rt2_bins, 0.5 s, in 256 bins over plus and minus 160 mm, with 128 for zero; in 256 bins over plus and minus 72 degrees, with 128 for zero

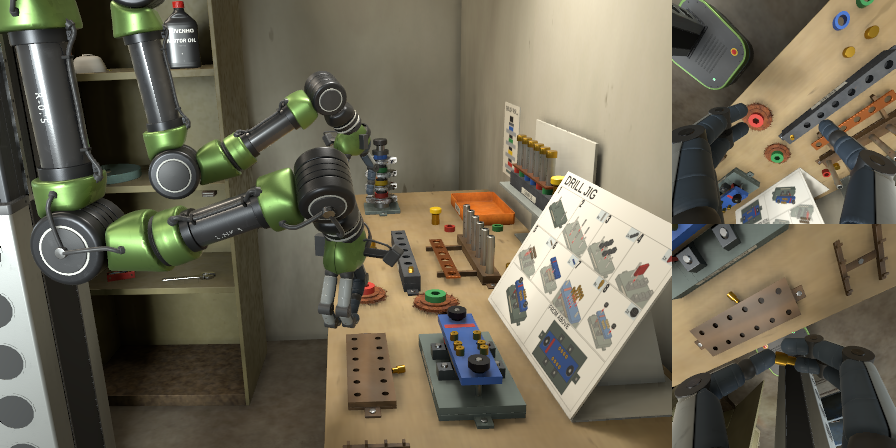R 439 -201 128, -1 0 -100, -39 -92 0, 11, tips 0 -17 129, 12 6 130, -12 17 131. L 482 297 201, 0 0 -100, 77 64 0, 78, tips 0 48 146, 12 -47 147, -12 -47 147. Base. Camera 411 -1038 531, 2 96 -29, 100 -3 -4

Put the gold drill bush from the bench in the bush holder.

0 146 127 68 127 128 127 255 128 128 128 128 128 128 128 128 128 128 128 128 128 128 128 96 128 128 128 128 128 128 128 128 128 128 128 128
